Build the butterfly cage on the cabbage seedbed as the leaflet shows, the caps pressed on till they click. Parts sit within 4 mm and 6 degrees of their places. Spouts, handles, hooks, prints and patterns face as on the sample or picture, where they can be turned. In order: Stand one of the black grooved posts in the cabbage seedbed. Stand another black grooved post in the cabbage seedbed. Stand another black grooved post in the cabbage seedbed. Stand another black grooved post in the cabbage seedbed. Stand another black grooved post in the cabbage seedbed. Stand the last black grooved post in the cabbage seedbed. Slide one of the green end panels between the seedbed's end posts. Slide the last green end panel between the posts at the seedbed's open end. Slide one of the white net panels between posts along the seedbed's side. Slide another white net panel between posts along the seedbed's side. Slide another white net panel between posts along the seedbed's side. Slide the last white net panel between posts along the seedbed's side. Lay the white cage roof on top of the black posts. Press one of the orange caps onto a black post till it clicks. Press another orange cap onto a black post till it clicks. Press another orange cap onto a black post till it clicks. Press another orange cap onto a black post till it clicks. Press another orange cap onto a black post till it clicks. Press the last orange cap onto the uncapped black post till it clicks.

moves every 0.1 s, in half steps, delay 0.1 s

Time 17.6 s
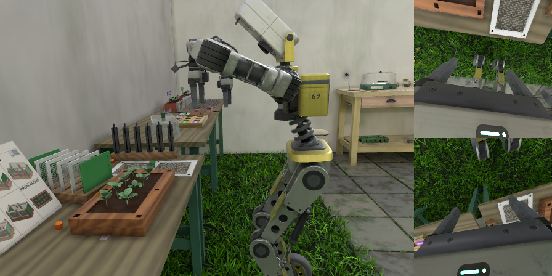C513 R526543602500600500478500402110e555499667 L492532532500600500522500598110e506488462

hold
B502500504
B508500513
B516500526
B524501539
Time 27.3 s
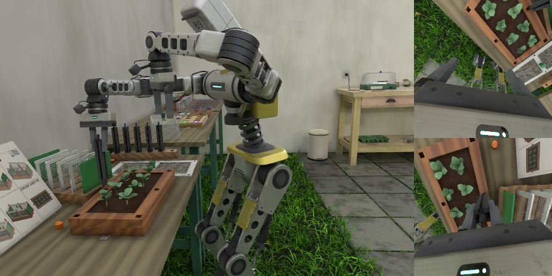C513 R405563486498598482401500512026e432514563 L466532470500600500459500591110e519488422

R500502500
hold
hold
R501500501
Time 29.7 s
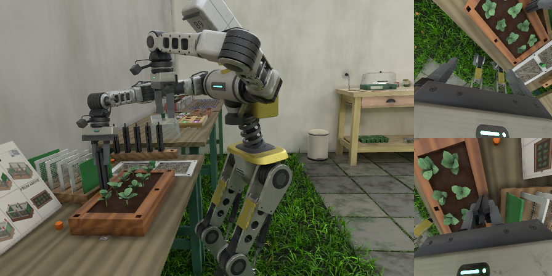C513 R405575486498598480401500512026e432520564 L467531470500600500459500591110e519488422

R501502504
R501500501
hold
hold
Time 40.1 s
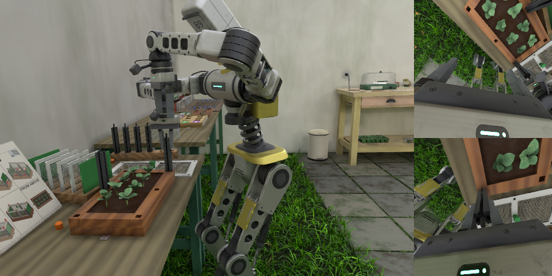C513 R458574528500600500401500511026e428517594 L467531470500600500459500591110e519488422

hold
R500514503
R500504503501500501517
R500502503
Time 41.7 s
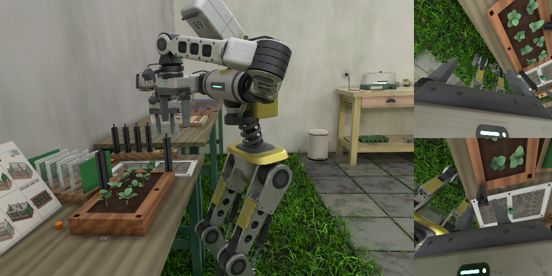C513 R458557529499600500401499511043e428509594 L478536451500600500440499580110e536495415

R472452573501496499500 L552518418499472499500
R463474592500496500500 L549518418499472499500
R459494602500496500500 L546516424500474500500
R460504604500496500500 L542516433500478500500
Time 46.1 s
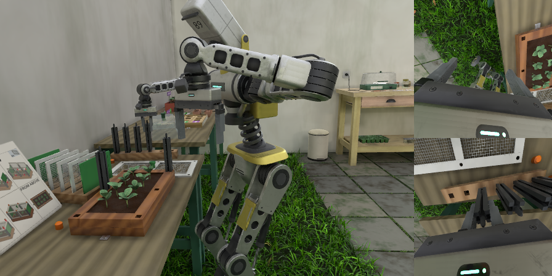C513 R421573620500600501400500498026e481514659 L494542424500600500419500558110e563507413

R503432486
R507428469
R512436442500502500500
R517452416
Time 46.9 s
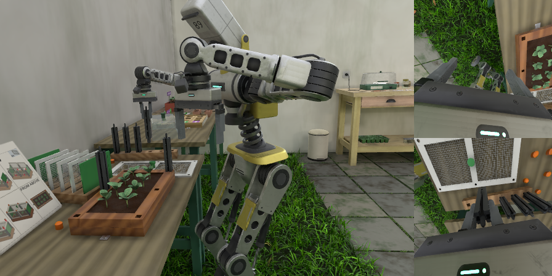C513 R427553595500600501400500500026e468513654 L494542424500600500419500558110e563507413

R524492392500504500500e421490445
R523490393e421484434
R524492392499504499500
R523492393
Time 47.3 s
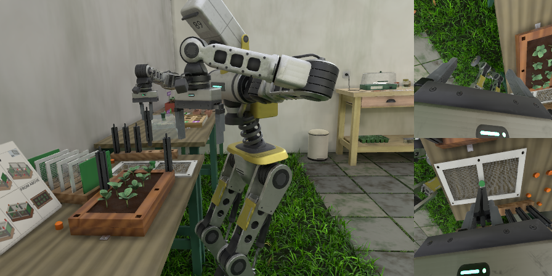C513 R432551572500600502400500502026e451511641 L494542424500600500419500558110e563507413

R524492392500504500500
R524492392
R524490392499504501500
R523492393
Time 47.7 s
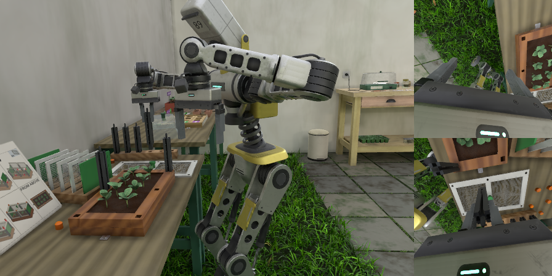C513 R437550549500600502400500505026e436509621 L494542423500600500419500558110e563507413

R523492393499502499500e468482393
R524492392499502499500e478478389
R524490392500504500500
R523492393
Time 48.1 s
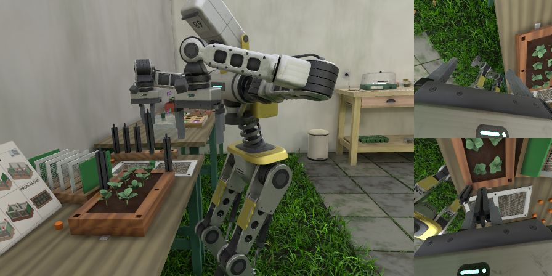C513 R442548526501600502400500507026e429505598 L494542424500600500419500558110e563507413

R523490393499502501500
R523492393499502501500
R523498396499504501500
R521506400
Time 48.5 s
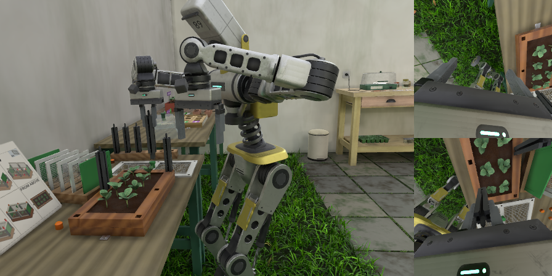C513 R447546503500600502400500509026e430502574 L494542424500600500419500558110e563507413

R520522410
R516540421500502500500
R512560442
R507568463
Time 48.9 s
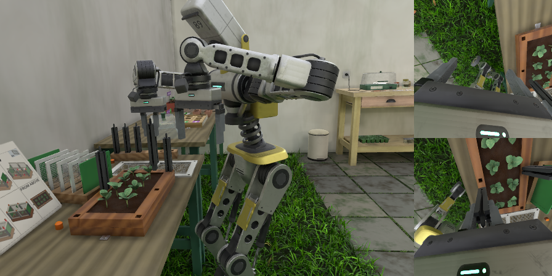C513 R452552485500600502401500511026e436504555 L494542423500600500419500558110e563507413

R502558484
R500538494
R499520499
R500508500
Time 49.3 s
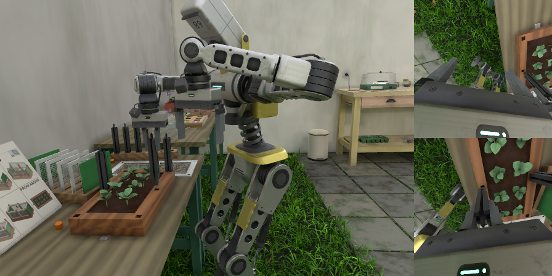C513 R452563481500600502401500511026e438510551 L494542424500600500419500559110e563507413

hold
hold
hold
hold
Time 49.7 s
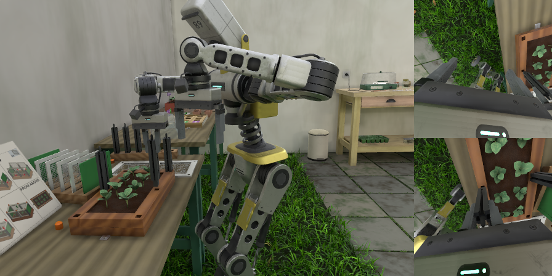C513 R452564481500600502401500511026e437510551 L494542424500600500419500558110e563507413

R499506501497502500500
R499514501
R499518501
R500518500
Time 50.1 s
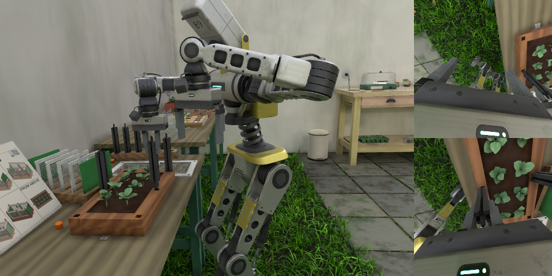C513 R452566481500600501401500512026e437511552 L494542424500600500419500558110e563507413

R501518499
R501520501
R500524500
R500534500
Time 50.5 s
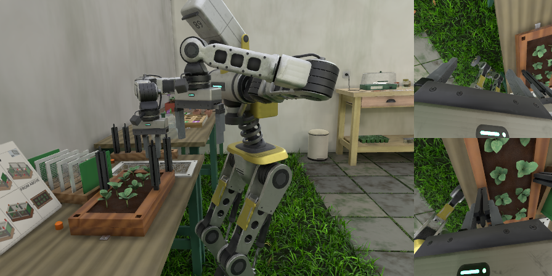C513 R452569481500600500401500512026e437513552 L494542424500600500419500558110e563507413

R500538500
R500538500
R500536500
R499538501
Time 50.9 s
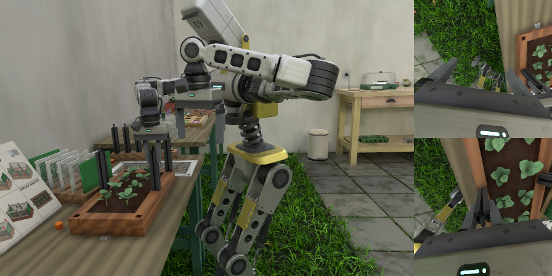C513 R452573481500600501401500512026e437515551 L494542424500600500419500559110e563507413

hold
hold
R500534503
hold
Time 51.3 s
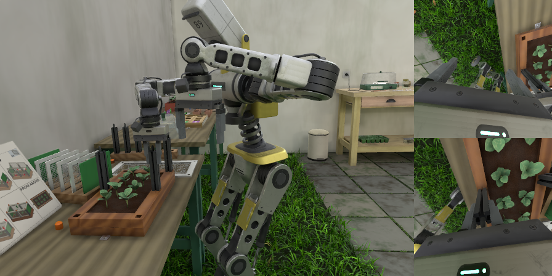C513 R452574481500600500401500512026e437516552 L495542424500600500419500559110e563507413

R500532503
R500518503
R500504503503500500517
R500502503
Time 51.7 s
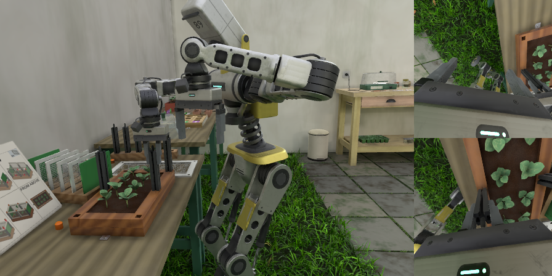C513 R452574481500600499401500512026e437516552 L494542424500600500419500558110e563507413

R500500503
hold
hold
hold
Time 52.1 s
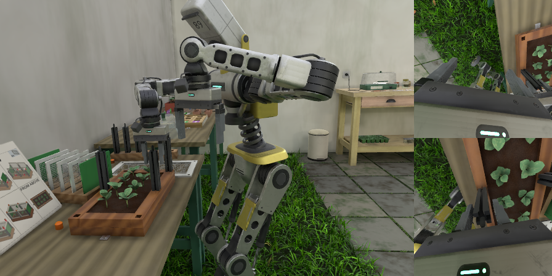C513 R452574481500600501401500512043e437516552 L494542424500600500419500558110e563507413

R500486500
R500470500
R500454500
R500446500
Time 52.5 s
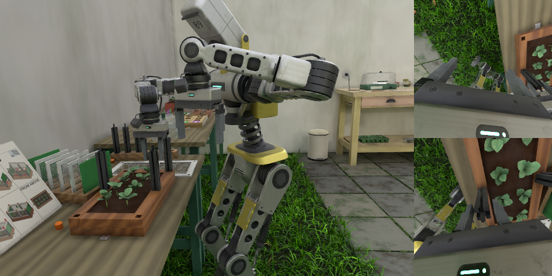C513 R452570481500600501401500512043e437514552 L494542424500600500419500559110e563507413

R500440500
R498440504
R494436522
R485434545
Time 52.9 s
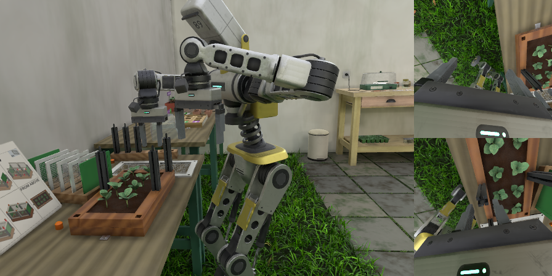C513 R452557482500600501401500512043e437508552 L494542423500600500419500558110e563507413

R475450573
R469472595
R466490604
R466500607
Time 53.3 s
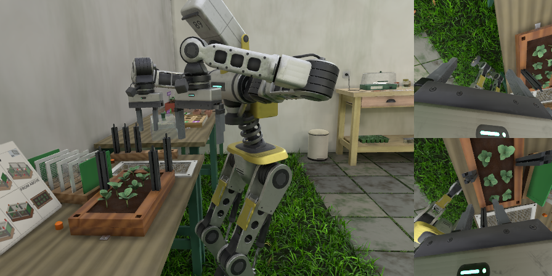C513 R447548499500600500401500512043e432503566 L494542424500600500419500558110e563507413

R466506607
R466506607
R466506607
R466506607
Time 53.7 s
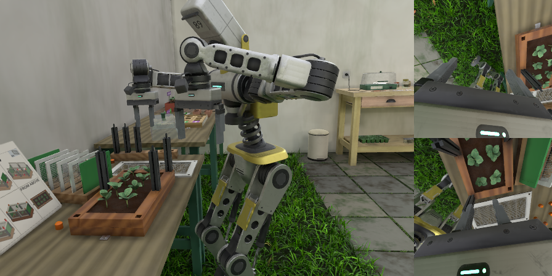C513 R439549521500600500401500512043e428505589 L494542424500600500419500558110e563507413

R464506605
R464506605500502500500
R467506605e538510604
R467506605e545506598
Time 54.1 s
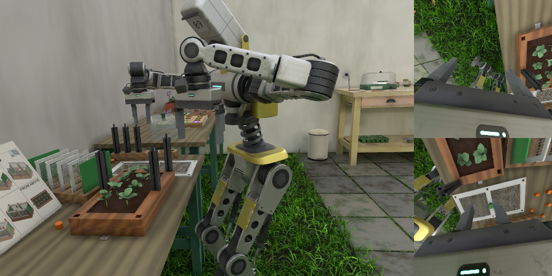C513 R431550544500600500401500513043e432508612 L494542423500600500419500558110e563507413

R464506605
R464506605
R466504607
R466506607
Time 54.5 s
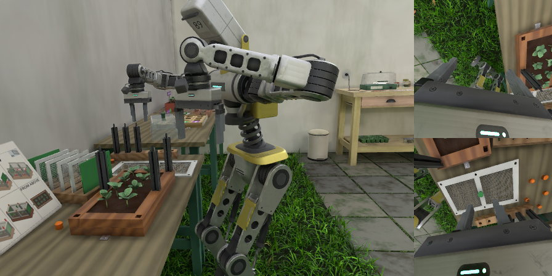C513 R424551566500600500401500513043e443510632 L494542424500600500419500558110e563507413

R464506605
R464504605
R467504605
R467506605
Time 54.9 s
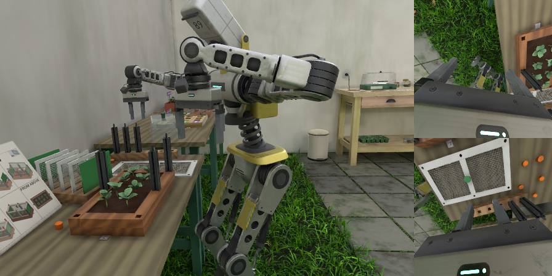C513 R417552589500600500401500513043e456513645 L494542424500600500419500558110e563507413

R466508604
R466510598
R469516592
R472522581
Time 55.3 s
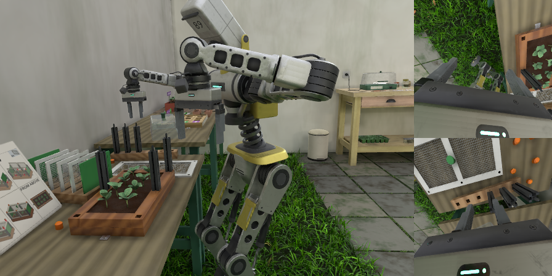C513 R409554610500600500401500513043e466513652 L494542424500600500419500558110e563507413

R481524556
R491522528
R497516511
R498508504500502500500
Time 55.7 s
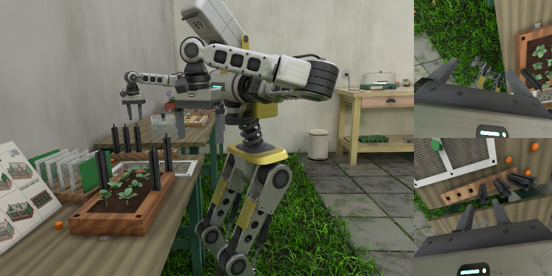C513 R406559621500600500401500513043e469514654 L494542424500600500419500558110e563507413

hold
hold
hold
R500510497
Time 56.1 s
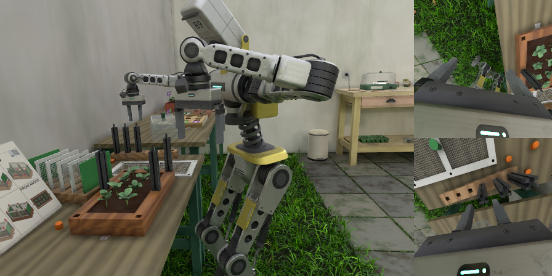C513 R406559621500600500401500514043e469514654 L494542424500600500419500558110e563507413

R500524497
R500540500
R500552500
R500558500
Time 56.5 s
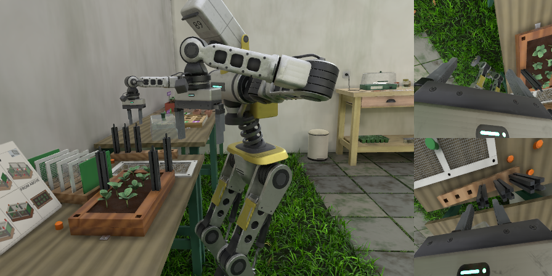C513 R406565621500600500401500514043e470514654 L494542424500600500419500559110e563507413

R500556500
R500544500
R500530500
R500516500
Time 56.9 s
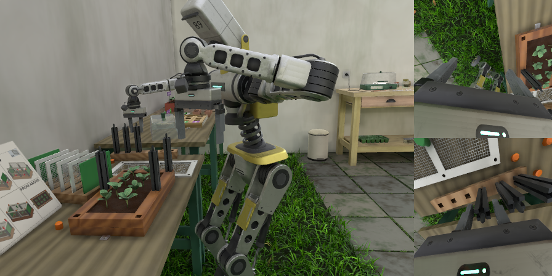C513 R406576621500600500401500514043e470514654 L494542424500600500419500559110e563507413

hold
hold
R500500500500500500460
R500500500500500500460
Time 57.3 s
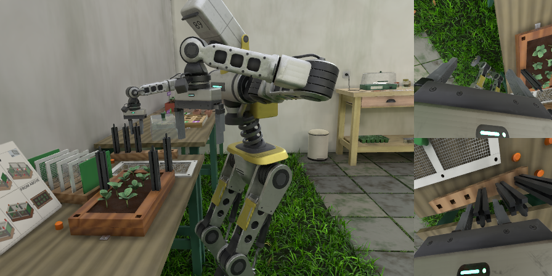C513 R406577621500600500401500514043e469515654 L494542424500600500419500558110e563507413

R500500500500500500465
hold
hold
hold
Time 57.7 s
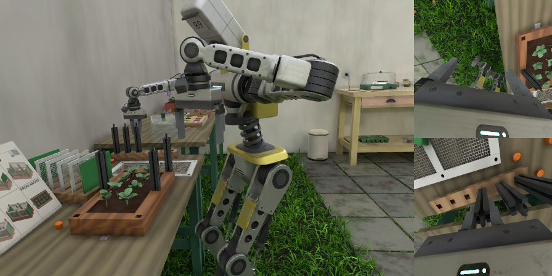C513 R406577621500600500401500514026e469515654 L494542424500600500419500558110e563507413

R500486500
R500470500
R500454500
R502444496
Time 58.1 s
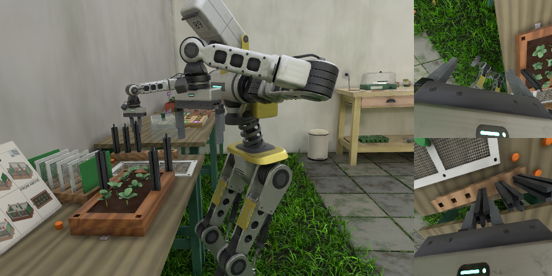C513 R406573621500600500401500514026e470514654 L494542424500600500419500558110e563507413

R501444475
R501450449
R504466419
R506480401500498500500
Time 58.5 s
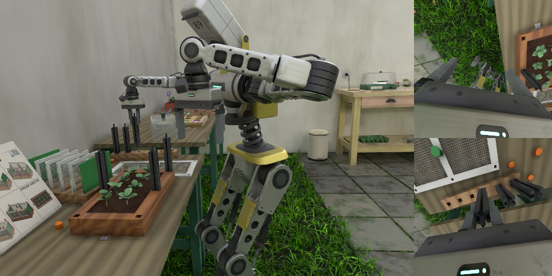C513 R406562614500600500401500514026e468514653 L494542424500600500419500558110e563507413

R505488391e444494464 Le501500501
R506492390
R506494390
R507498388
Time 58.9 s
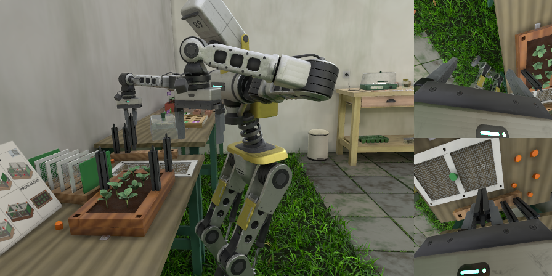C513 R408560591500600500401500513026e456513646 L494542424500600500419500559110e563507413

R506496390
R507496391500498500500e443494433
R507496391e446488428
R506496390e449490422
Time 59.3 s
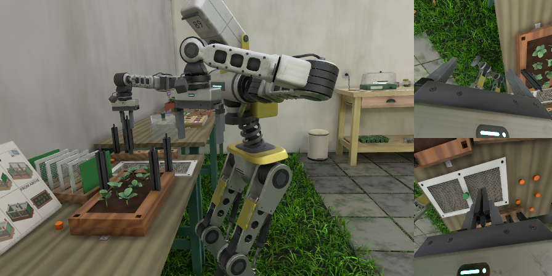C513 R409560567500600500401500512026e443513633 L494542424500600500419500558110e563507413

R505498391
R504500397
R506508404
R505514415499498501500
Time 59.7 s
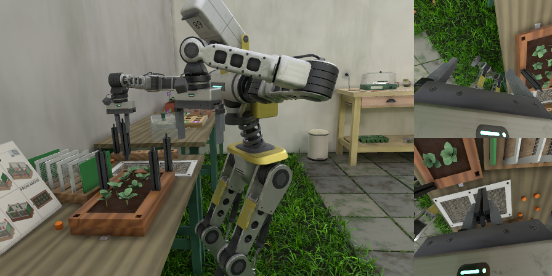C513 R410560545500600500401500512026e433512615 L494542423500600500419500558110e563507413

R503518442
R502520470
R500514489
R500506494
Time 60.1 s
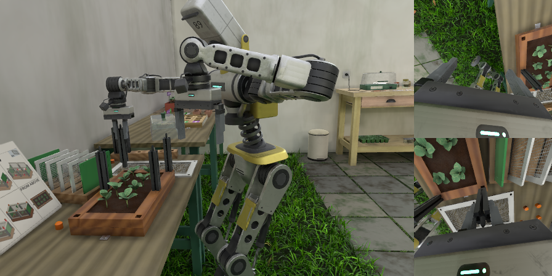C513 R411564534500600500401500511026e430513604 L494542424500600500419500559110e563507413

hold
hold
hold
hold
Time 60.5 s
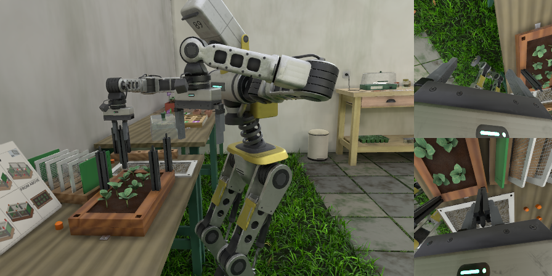C513 R411564533500600500401500511026e430514603 L494542424500600500419500559110e563507413

hold
R500500503
hold
hold
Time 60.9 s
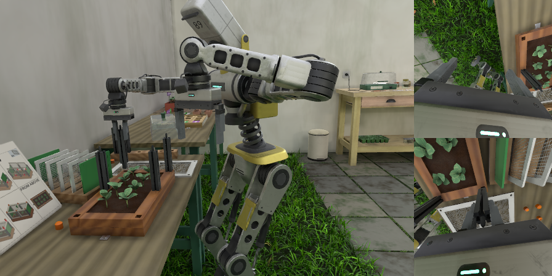C513 R411564534500600500401500511026e430514603 L494542423500600500419500558110e563507413

hold
R500506500
R500514500500502500500
R500518500
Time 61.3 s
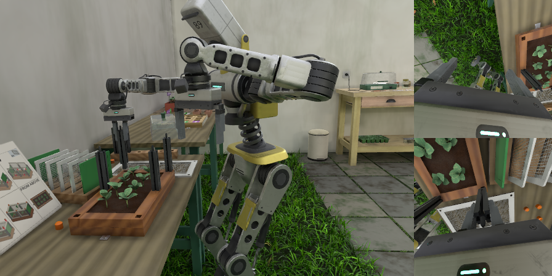C513 R411565534500600500401500511026e430514603 L494542424500600500419500558110e563507413

R500518500
R500522500
R500526500
R500532500
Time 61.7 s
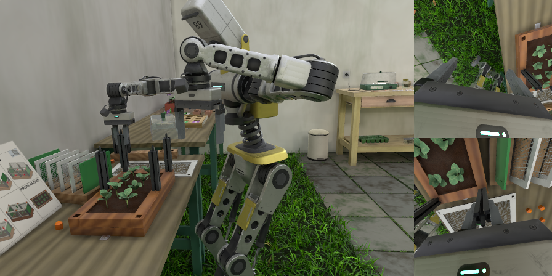C513 R411569534500600500401500512026e430516603 L494542424500600500419500558110e563507413

R500538500
R500536500
R500532500
R500528500
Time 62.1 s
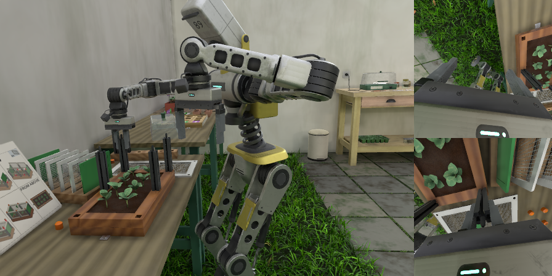C513 R411573534500600500401500512026e430518603 L495542424500600500419500559110e563507413

hold
hold
R500514500
R500504500500500500517
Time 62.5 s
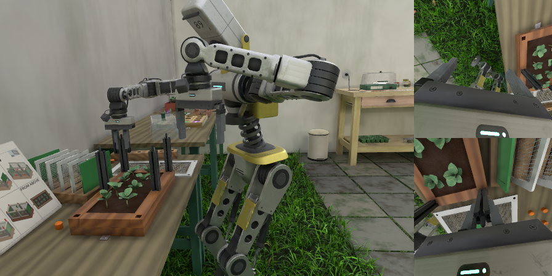C513 R411573534500600500401500512026e430518603 L495542424500600500419500559110e563507413

R500500500
hold
R501498501500500500500
hold
